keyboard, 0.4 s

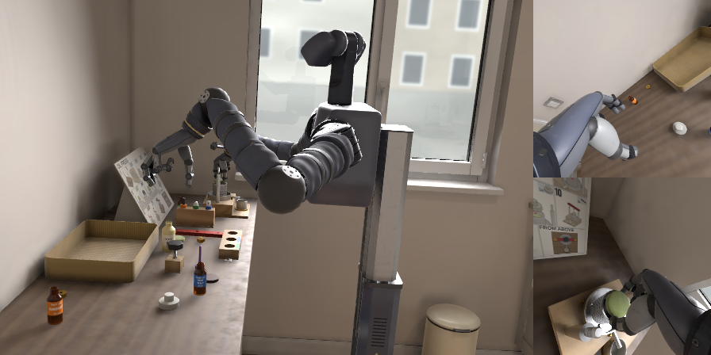R -174 539 2296, 0 100 0, -56 0 83, 30, tips 14 16 124, 15 77 126, 6 44 66, -10 42 59, -22 40 53. L -217 307 1260, 0 100 0, 100 0 -4, 73, tips 15 -3 125, 24 -91 126, 7 -91 125, -10 -40 66, -22 -39 60. Base. Camera 682, 1 22 98, 100 -6 0

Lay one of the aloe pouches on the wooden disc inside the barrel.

R> z3 thumb 1 -7 1 index -1 8 1
